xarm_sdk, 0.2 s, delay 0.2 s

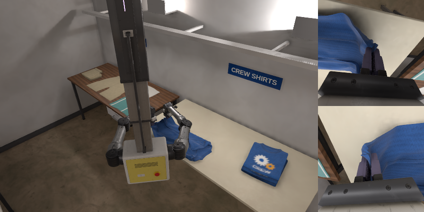R 753 -223 100, 32 2 -95, -73 -63 -26, 6. L 642 -59 113, 3 -3 -100, 78 63 1, 4. Base. Camera -1174 -83 1529, 83 -3 -55, -7 -100 -7
right.set_servo_cartesian([753.2, -223.0, 99.8, -164.7, -10.4, -52.3])
right.set_gripper_position(58)
left.set_servo_cartesian([642.2, -58.8, 113.1, 179.7, 2.4, 128.7])
left.set_gripper_position(34)
base.move(0.0, 0.0, 0.0)

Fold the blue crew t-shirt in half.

right.set_servo_cartesian([752.2, -224.0, 101.2, -165.1, -10.1, -52.2])
right.set_gripper_position(46)
left.set_servo_cartesian([641.6, -59.5, 114.5, 179.9, 2.2, 128.7])
left.set_gripper_position(0)
